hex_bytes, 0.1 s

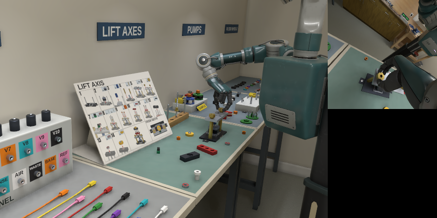R 281 384 1429, 0 100 -1, 78 -1 -62, 17, tips 14 30 124, 24 62 125, 6 64 125, -10 43 56, -22 42 51. Base. Camera 504, 1 27 96, 100 -5 0

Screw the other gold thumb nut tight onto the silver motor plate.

7F980B8017FD7FDAA9F9E800800800800800800800800800800800800800800800800800800
